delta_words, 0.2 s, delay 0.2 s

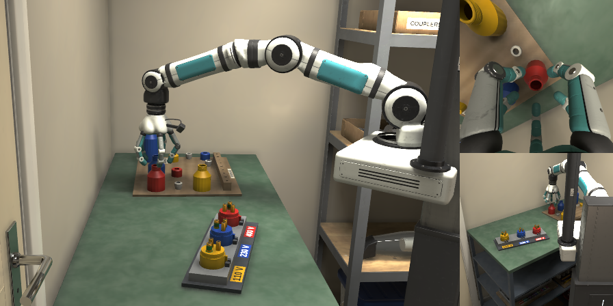R -217 469 1544, 0 100 0, -100 0 -8, 69, tips 0 -43 146, 41 -13 147, 25 34 147, -25 34 147, -40 -13 147. Base. Camera 581, 1 27 96, 100 -4 0

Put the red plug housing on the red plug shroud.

R right 1 down 9 tipaway 0 open 1t500500500i500500500m500500500r500500500l500500500 B500500500
